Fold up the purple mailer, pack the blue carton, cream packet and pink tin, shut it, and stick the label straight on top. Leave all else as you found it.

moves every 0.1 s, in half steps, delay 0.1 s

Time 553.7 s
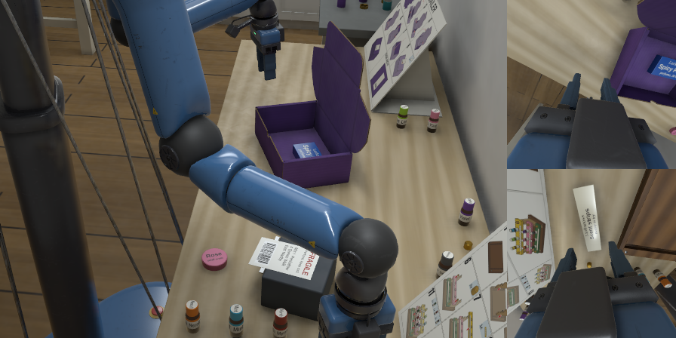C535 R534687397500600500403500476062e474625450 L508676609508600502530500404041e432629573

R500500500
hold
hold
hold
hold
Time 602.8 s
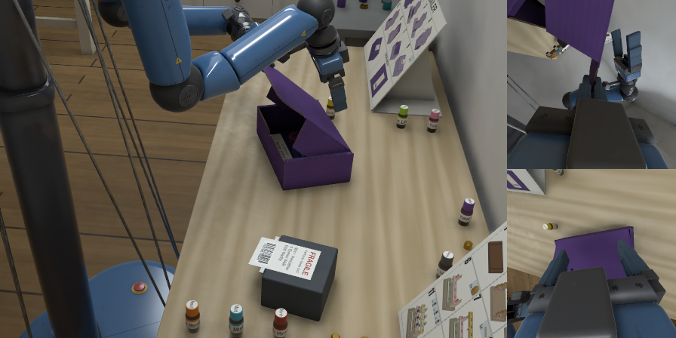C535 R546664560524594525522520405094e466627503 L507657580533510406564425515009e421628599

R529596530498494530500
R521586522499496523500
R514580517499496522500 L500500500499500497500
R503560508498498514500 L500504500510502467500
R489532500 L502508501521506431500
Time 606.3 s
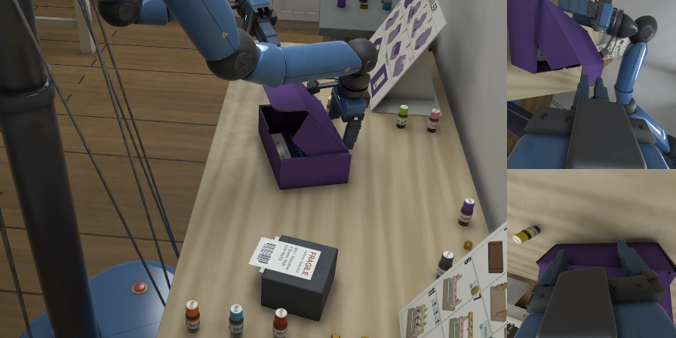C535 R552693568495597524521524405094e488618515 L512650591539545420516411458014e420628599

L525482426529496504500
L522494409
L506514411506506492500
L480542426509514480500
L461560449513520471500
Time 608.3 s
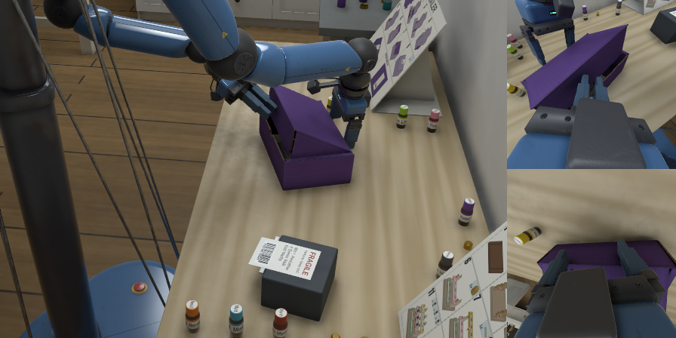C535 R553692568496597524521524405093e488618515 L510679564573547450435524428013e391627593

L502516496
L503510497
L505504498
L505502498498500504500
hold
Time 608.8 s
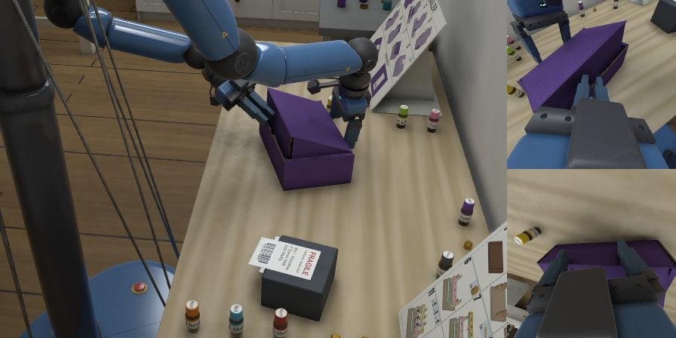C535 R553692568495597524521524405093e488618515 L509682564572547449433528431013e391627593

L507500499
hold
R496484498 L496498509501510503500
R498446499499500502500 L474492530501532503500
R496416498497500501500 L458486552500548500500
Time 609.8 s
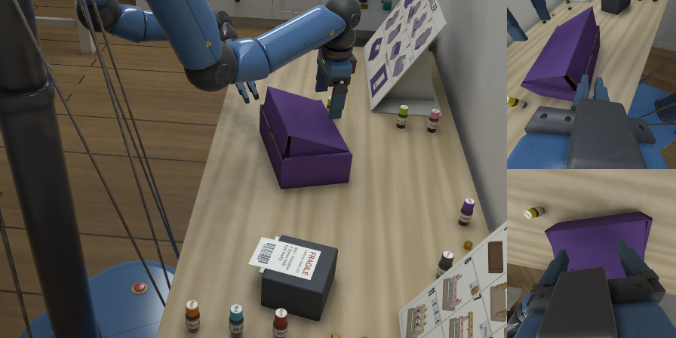C535 R540671565498599511521512403094e478622512 L499680587535548420407528476014e410629593

R422532484482500497500 L516486609501524503500
R446546488487500499500 L514488578501516503500
R473540493 L505492533
R486534496 L499498506
R489534495
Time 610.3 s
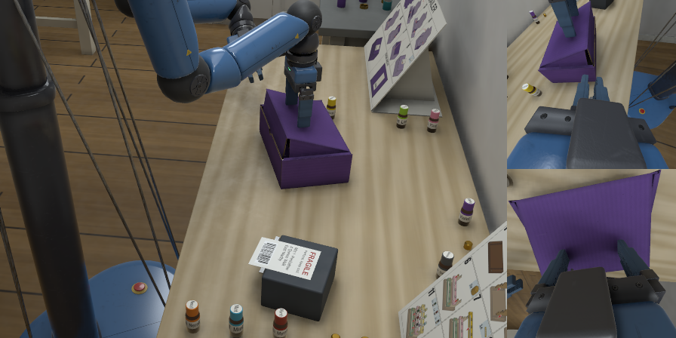C535 R525678562500600500521500402094e466626508 L501678606523548415404527490014e428626608

R493534497
R494532498
R496526498
R498522499
R498516499
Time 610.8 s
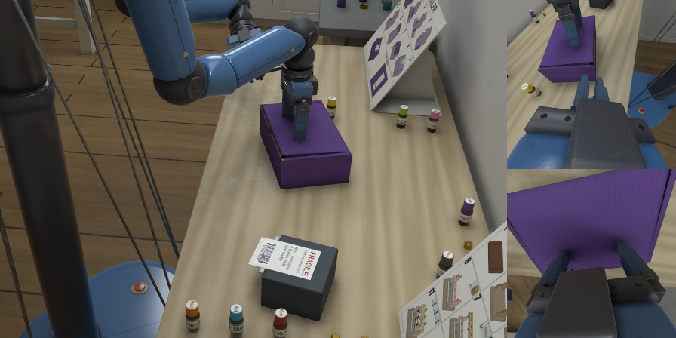C535 R523686561500600500521500402094e465627507 L501678606523548415404527490014e428626608

R500508500 L500498500
R500504500
hold
hold
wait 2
L503502499
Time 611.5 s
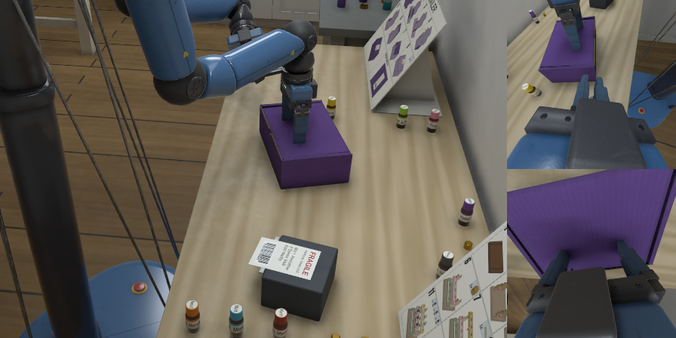C535 R523688561500600500521500402094e464627507 L501677606523548415404527490014e429626608

hold
hold
R500490500500500500460
R500476500500500500460
R500458500500500500460
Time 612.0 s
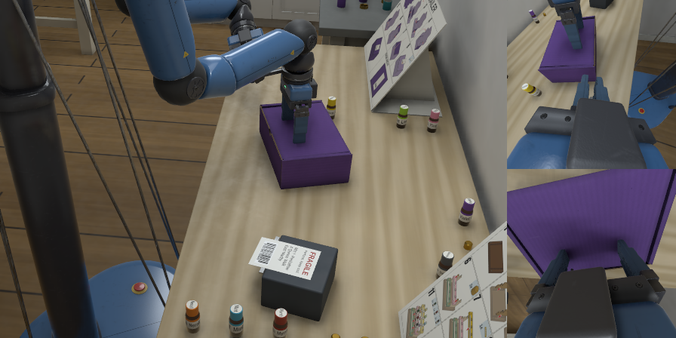C535 R523687561500600500520500402094e464627507 L502678606523548415404527490014e429626609

R502442494
R510430472500500500460
R521426446500500500465
R532450420
R537480409
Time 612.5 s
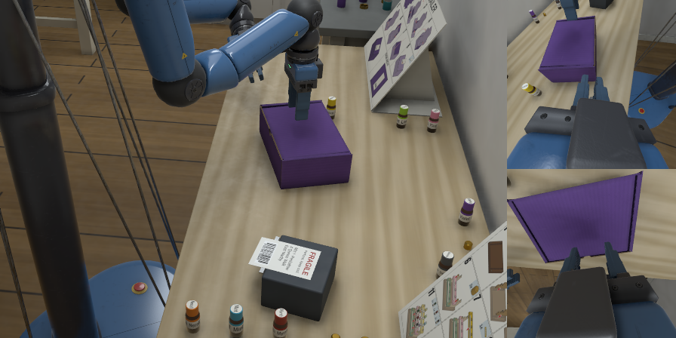C535 R525671555500600500521500402041e464627505 L502678606523548415404527490014e429626609

R524496439
hold
R501500498
hold
hold
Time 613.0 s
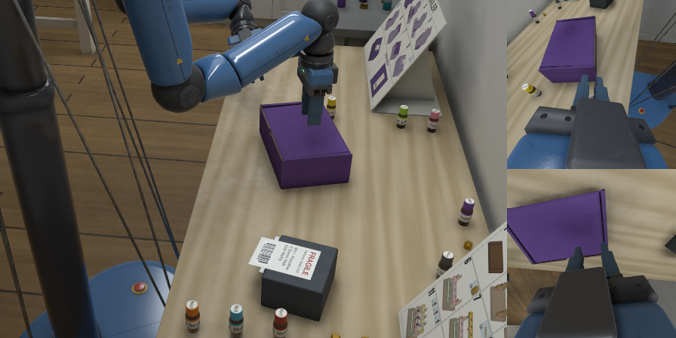C535 R531668543500600500521500402035e464627502 L502678606523548415404527490014e429626609

B500505494
B501514482
B501523469
B502532459
B503540449
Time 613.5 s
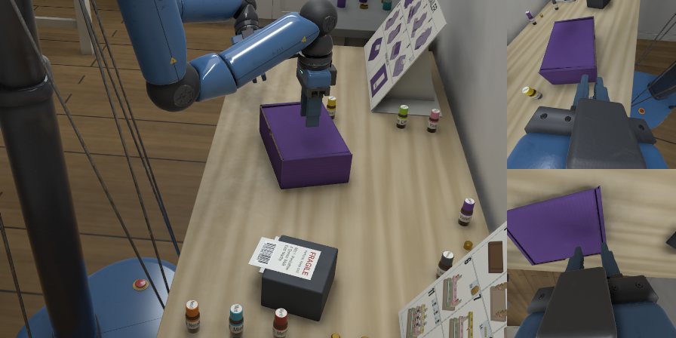C535 R529668541500600500515500401035e460627504 L504678606518548414404527495014e431626613

B504547440
B504551434
B505554429
B505556426
B505556426
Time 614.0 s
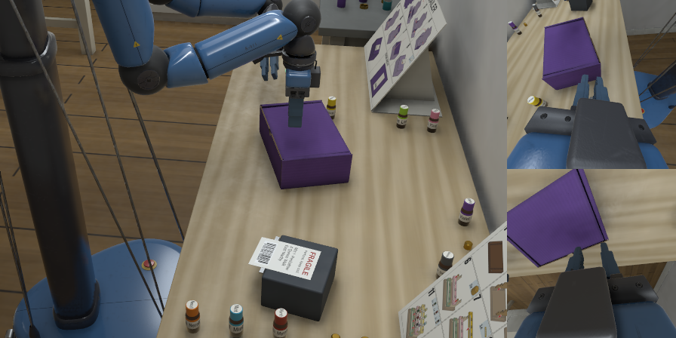C535 R521668540500600500492500400035e445627519 L511678609498548412405527517014e442626632

B505555428
B505551433
B504546440
B503540448
B502533457
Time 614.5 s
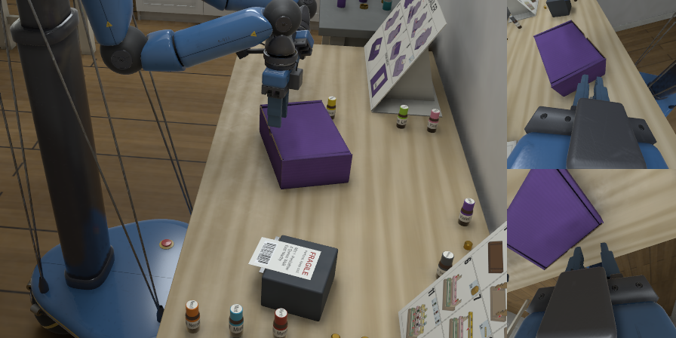C535 R511668540500600500466500406035e434627539 L520678609475548416413527541014e459626649

B501524468
B500514481
B500505493
hold
hold
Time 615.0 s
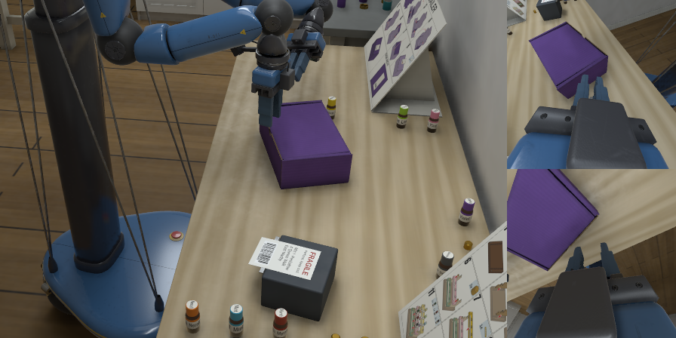C535 R508668540500600500457500410035e430627548 L524678608466548419418527550014e467626654

hold
hold
hold
hold
hold
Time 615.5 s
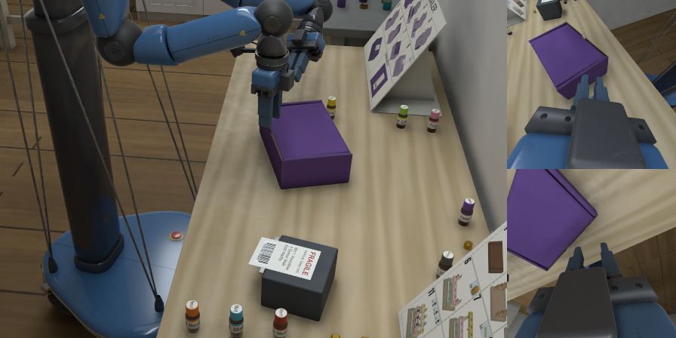C535 R508668540500600500457500410035e430627548 L524678608466548419418527550014e467626654

hold
R498502490502504496500
R490512452509522478500
R481522411518540458500
R475524391521548446500
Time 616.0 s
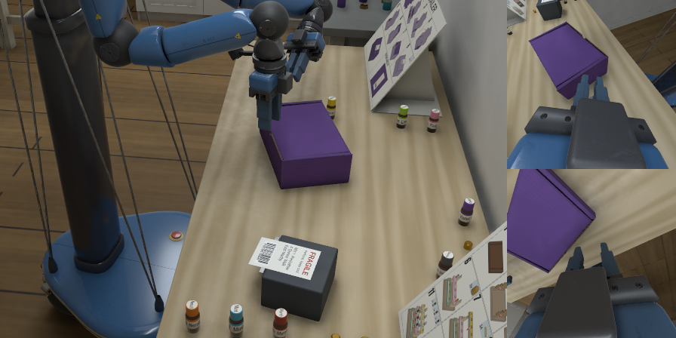C535 R507669535507600503451506413035e426628547 L524678608466548419418527550014e467626654

R475524387522552444500
R475526387522554444500
R477526386522554444500
R478528384521554441500
R479528382521556441500
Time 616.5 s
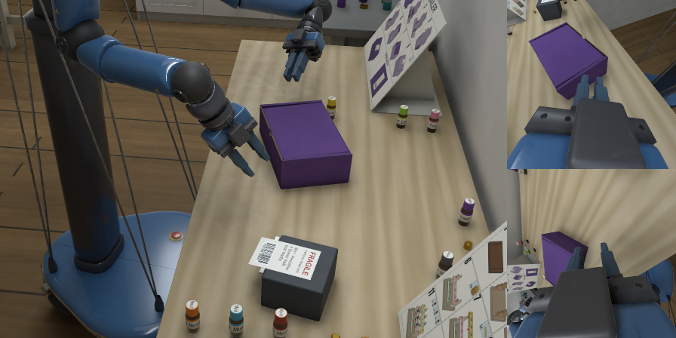C535 R501676505558581508432553450035e408629555 L523678608466548419418527550014e467626654

R475528380523556442500
R474526378523556442500
R474526382522554444500
R476526389519552450500
R481520422515538465500
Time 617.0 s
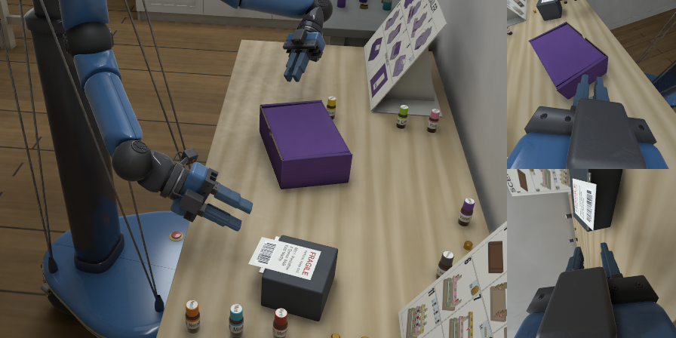C535 R495684473590540482459591496035e413629551 L524678608466548419418527550014e467626654

R489510460507520483500
hold
R499500497
hold
hold
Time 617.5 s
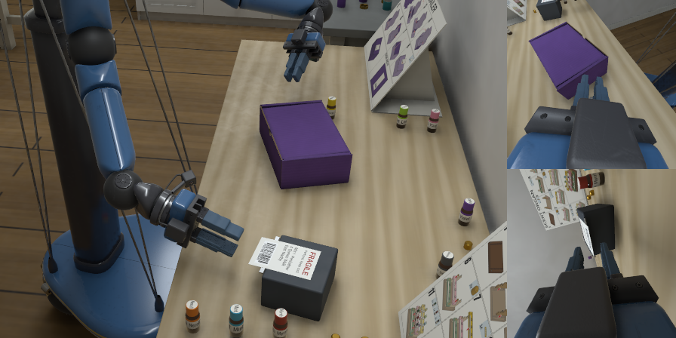C535 R492686462591526468475596509035e416629544 L524678608466548419418527550014e467626654

R518504494501502498500
R536510492
R541512490
R538510488
R528506490
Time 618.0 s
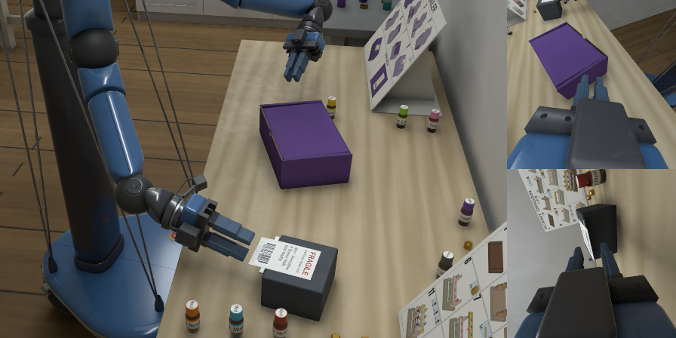C535 R498688460591525467476597509035e418628540 L524678608466548419418527550014e467626654

R515502496
hold
R500500500
hold
hold
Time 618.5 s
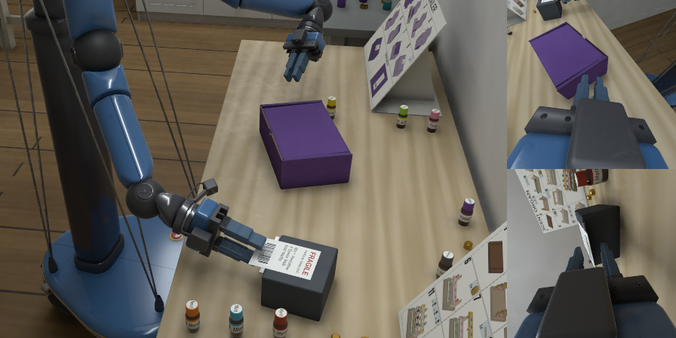C535 R503689459591526467476597509035e420628536 L524678608466548419418527550014e467626654

R500500500500500500465 L500500500500500500526
hold
hold
hold
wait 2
R497504501 L502496496501494503500
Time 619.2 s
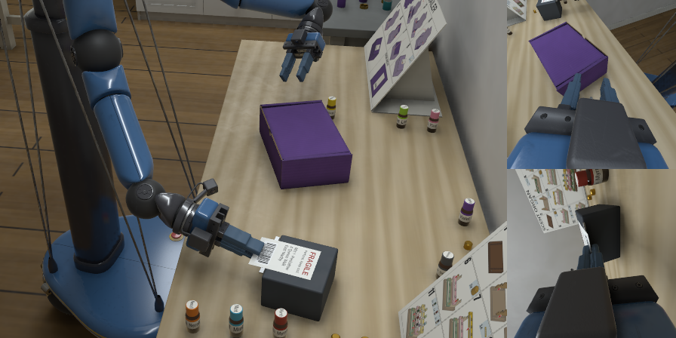C535 R503689459591525467476597509003e420628536 L524678608466548419418527550040e467626654

R495502502 L508484482513468514500
R490496502 L514470467528442527500
R482482506 L516464459530430532500
R475462509 L516466459529428534500
R471440512 L516472459529428534500
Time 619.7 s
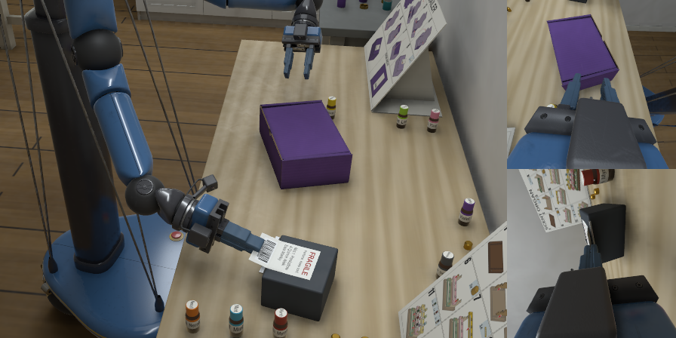C535 R502686459591525467476597509000e419628539 L527673602488558419402505519040e454628653

R478428517500498500500 L518478458528430532500
R494426543499480493500 L521486457526432531500
R513434571499462487500 L523492456526434531500
R523456595498454484500 L524496454528432532500
R524480611498452484500 L522496453528432532500
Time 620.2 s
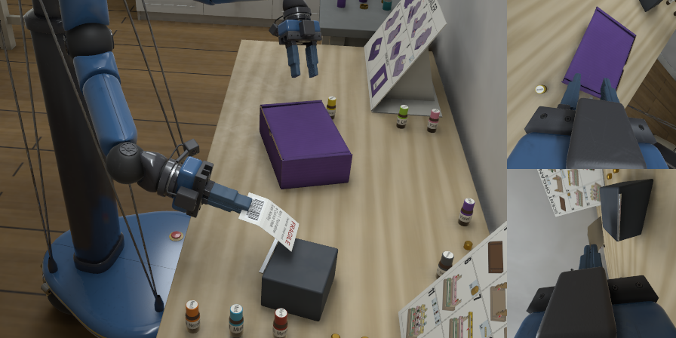C535 R498667469596521480479598506000e414629550 L532667590515578439414480453040e448629652

R524494617498452484500 L521498452528430532500
R520500611498456484500 L521500452529428534500
R512500568498472488500 L521498450531426535500
R505500524 L524496449531426535500
R503500503501496498500 L524494449531426535500
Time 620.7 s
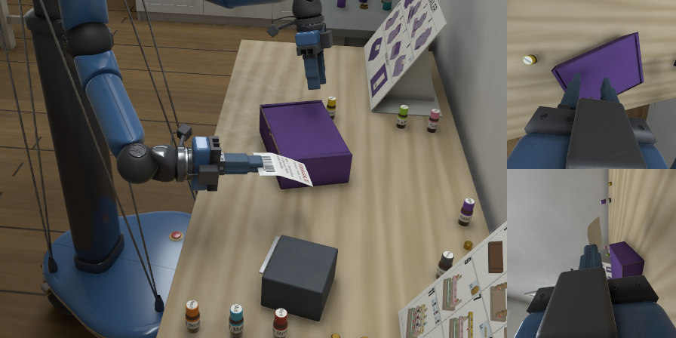C535 R503665495598509517491600498000e413629552 L538667576516596477471482406040e465625637

L521492452528432532500
L510492472518458519500
hold
L498498504
hold
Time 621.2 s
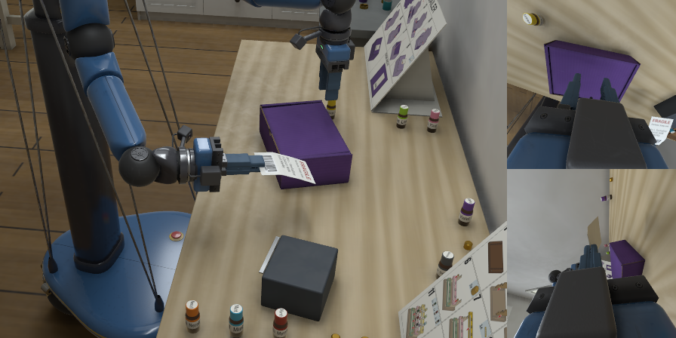C535 R504665495598508519492600499000e413629551 L542666567500600501519501402040e482613619

hold
hold
R502502496
R502502496
hold
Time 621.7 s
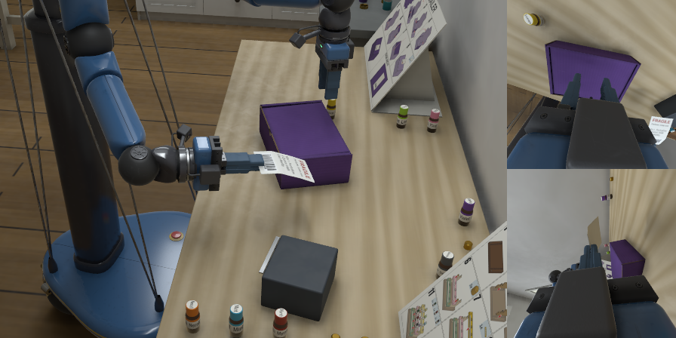C535 R503665496598508519492600499000e413629551 L542666567500600500519500402040e482613620

hold
hold
B500499500
B500497498
B500497498
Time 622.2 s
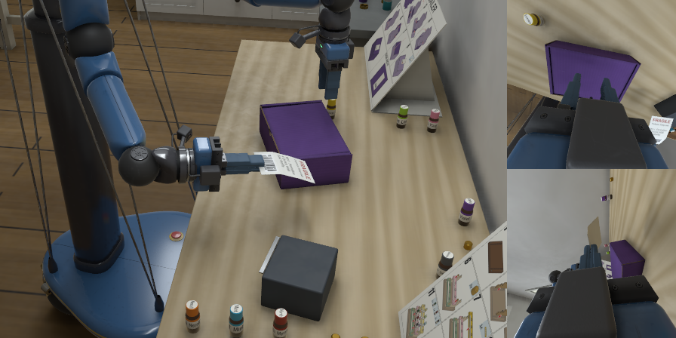C535 R504665496598508519492600498000e413629550 L542666567500600500519500402040e482613619

hold
hold
hold
hold
hold
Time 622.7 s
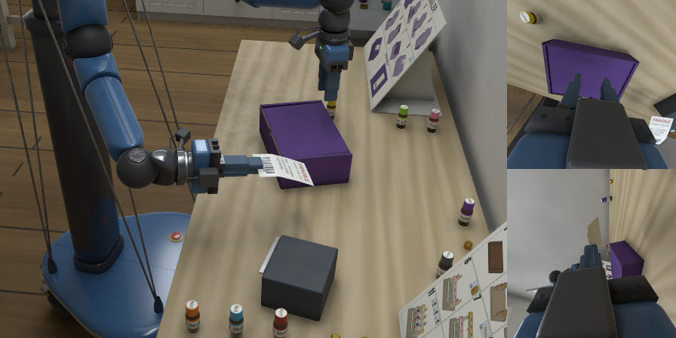C535 R503665494598508518492600499000e413629550 L542666566500600500518500402040e482613618

hold
hold
R551502509
R600504526
R609502549 L501500498
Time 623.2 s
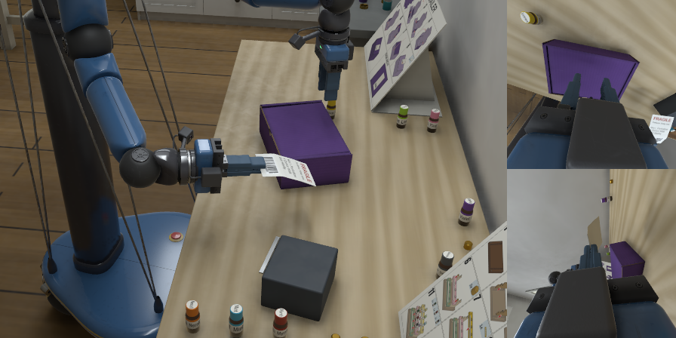C535 R507665495598508518492600499000e414629548 L541666566500600500518500402040e482613618

R595500569
R567500592
R540500611
R511506620
R491514622
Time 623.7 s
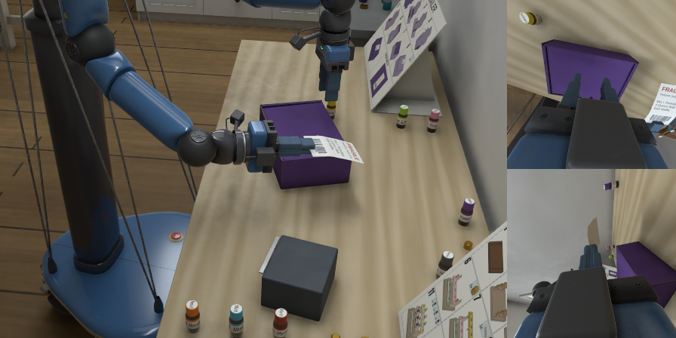C535 R530666516598508518492600498000e413629549 L542666565500600500518500402040e482613618

R477522619
R471526614
R467530603
R465530592
R471524568
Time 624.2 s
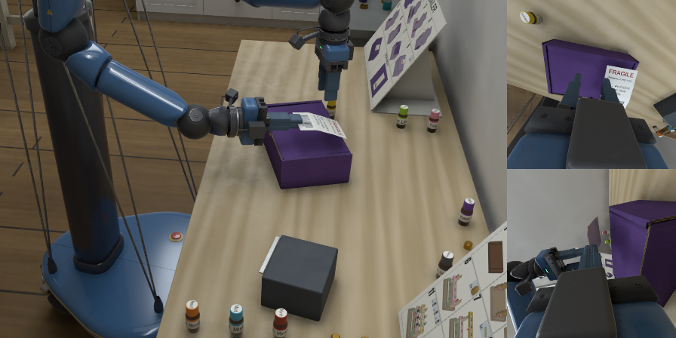C535 R525672547598508518492600499000e399628552 L542666566500600500518500402040e482613618

R482514536
R494506513
hold
hold
hold
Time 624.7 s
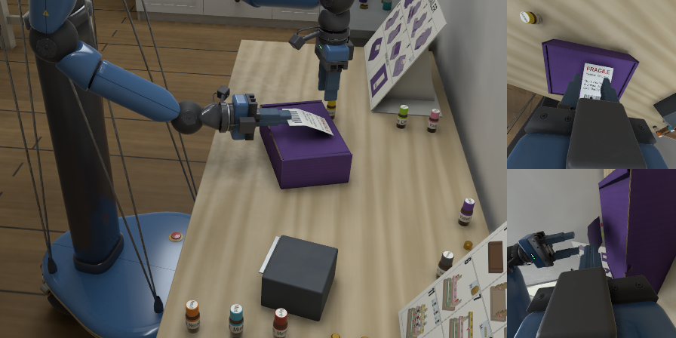C535 R520675556598508518492600499000e396627550 L542666566500600500518500402040e482613618

hold
hold
R499498502
R497496501 L499498502
hold
hold
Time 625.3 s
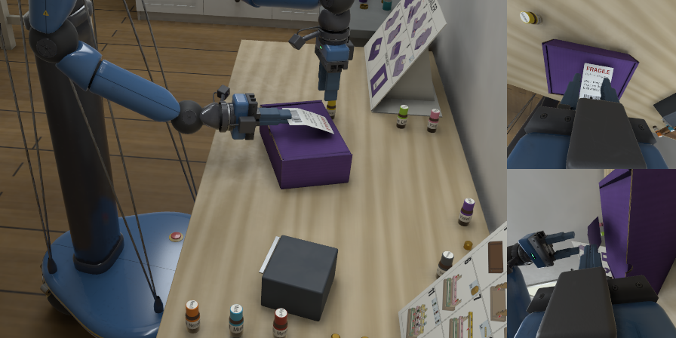C535 R520675557598508518492600499000e396627550 L542666566500600500518500402040e482613618

R500502500 L499502497
R500512500 L497520486
R500524500500498500500 L497540477
R499528497 L497552477
R496524498 L500554480
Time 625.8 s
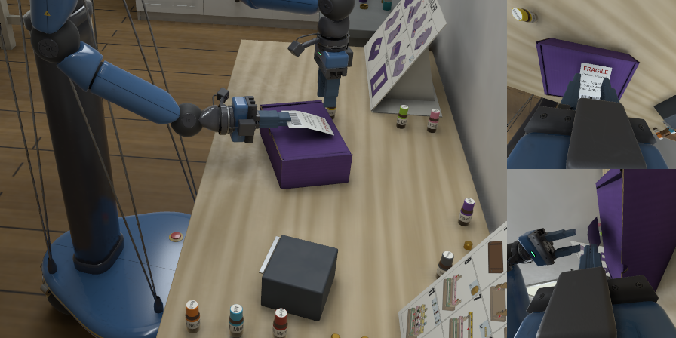C535 R520678557598508519492600499000e397627550 L541670563500600500518500402040e482612617

R496518500 L498556488
R496512500 L497554497
R497506501 L497540501
L497526501
L500518500
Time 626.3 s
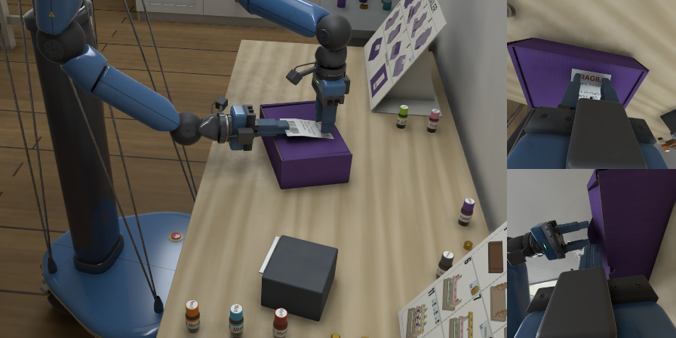C535 R519682556598508519492600498000e399628550 L541685560500600500518500402040e484610614

L500512500
L500508500
L500508500
R498500499
hold
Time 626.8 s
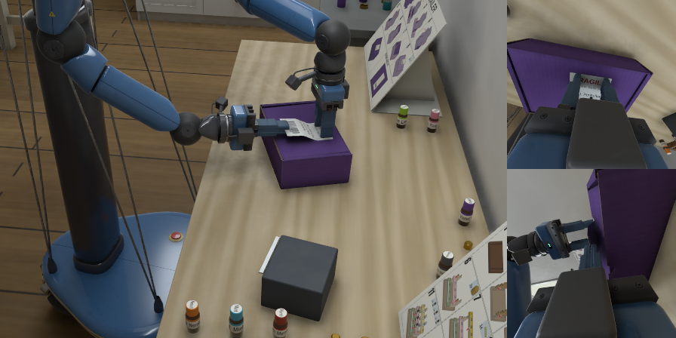C535 R519682556598508519492600498000e400628550 L541687560500600500518500402040e484609613

hold
R498500499500500500512
hold
hold
hold
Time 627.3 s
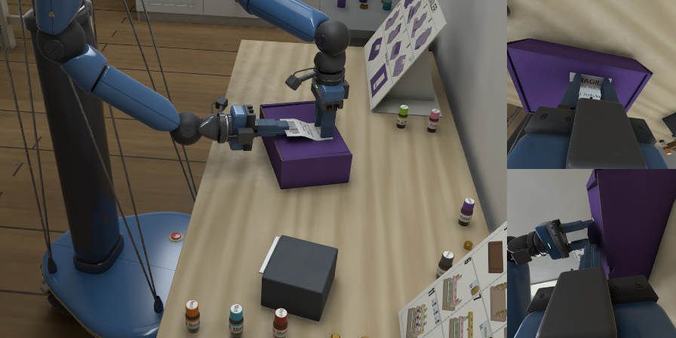C535 R519682556598509519492600498001e400628550 L541687560500600500518500402040e484609613

hold
hold
hold
R503500499
R501500498
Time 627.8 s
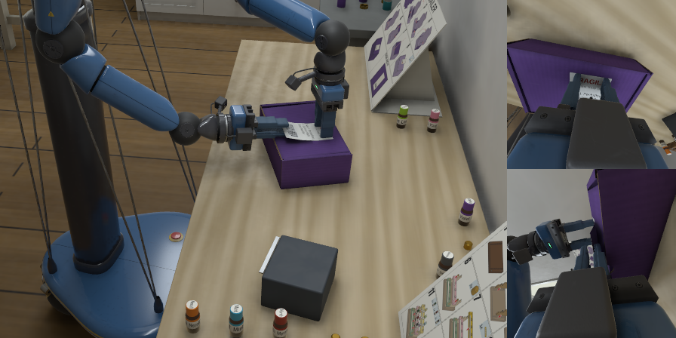C535 R519682556598508519492600498012e399628550 L541687560501600500518500402040e484609613

R496500498
R482498497
R465494491
R453490488 L497504501
R448488489 L496494500
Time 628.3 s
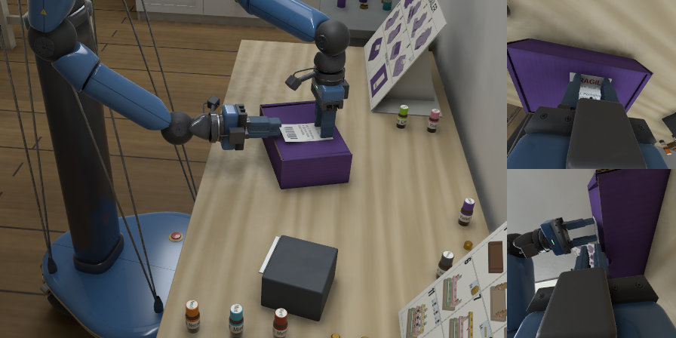C535 R513681555598509519492600498012e395627551 L541687560501600500518500402040e484609613

R449484491 L484490497
R449482491 L464490493
R460486492 L461500494
R480494496 L475510498
L492514499
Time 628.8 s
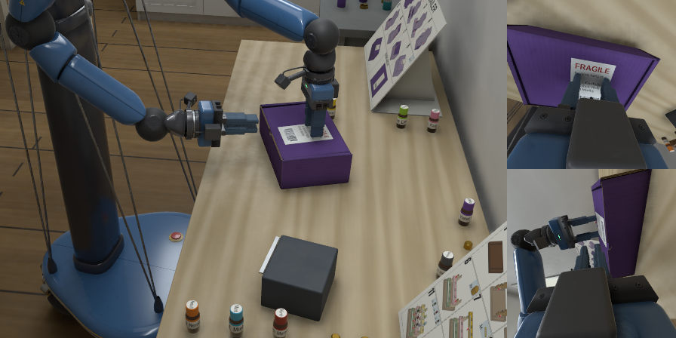C535 R501678553598509519491600498012e383623556 L534686559500600500518500402040e480612615

L500512500
L503502499
R502500501 L498492499
L485488496
L464490493
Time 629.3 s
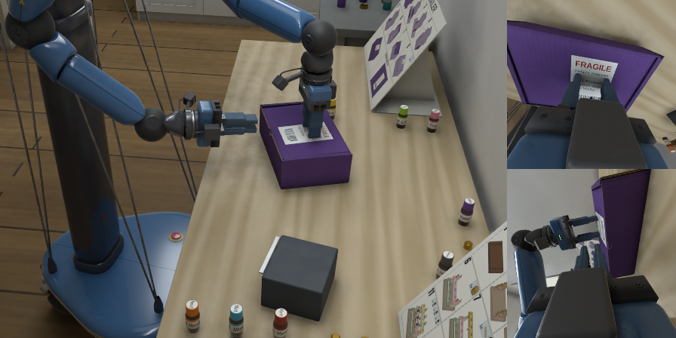C535 R501678553598508519492600498012e383623556 L533686559500600500518500402040e479613615

L459500493
L475512498
L492516499
L500512500
L501502498
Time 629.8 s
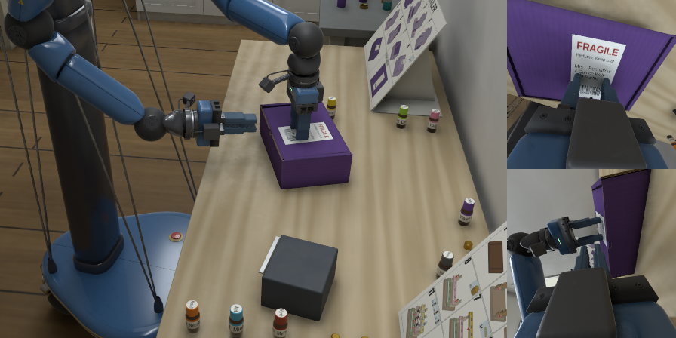C535 R501678553598508519492600498012e382623556 L526688558500600500518500402040e474615617

L498492499
L486486496
L466490494
L461500494
L476512496
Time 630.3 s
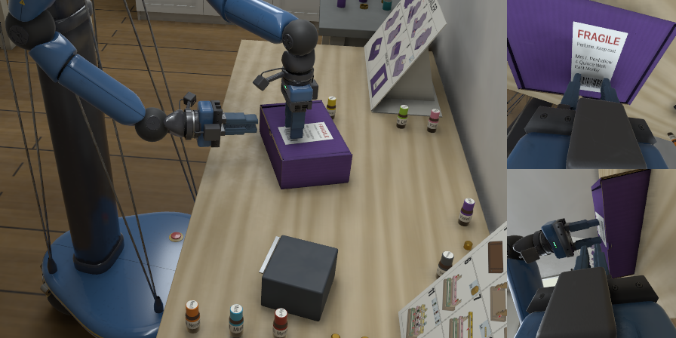C535 R501678553598508519492600498012e383623556 L522686557500600500518500402040e472617618

L492516499
L500512500
L501486503
L498446510
L489426530
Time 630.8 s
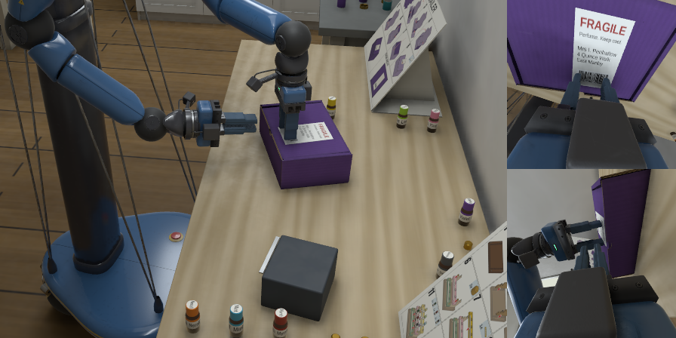C535 R501678553598508519492600498012e382623556 L519685557500600500518500402040e470618619

L474440561
L465460583
L462470593
L464476593
L464478593
